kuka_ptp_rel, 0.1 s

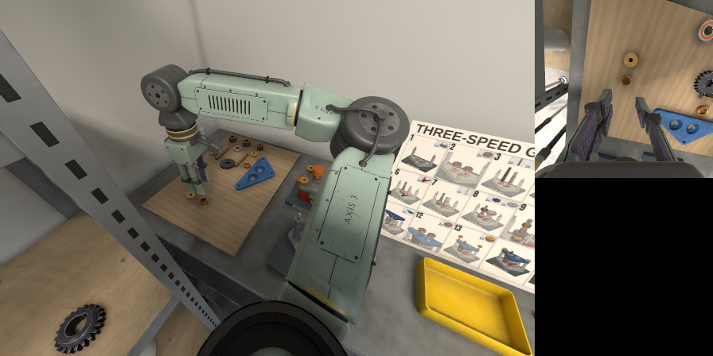R joints 31 111 -77 109 115 -94 2, 610 208 111, -1 -1 -100, 98 -18 0, 36. Torso joints 619. Base. Head 3 44. Camera 238 5 492, 72 4 -69, 5 -100 0

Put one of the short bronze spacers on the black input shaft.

PTP_REL {A1 -0.62, A2 -0.40, A3 -1.27, A4 0.12, A5 -0.81, A6 1.01, A7 0.78}
SET_torso({t1 -1.6})
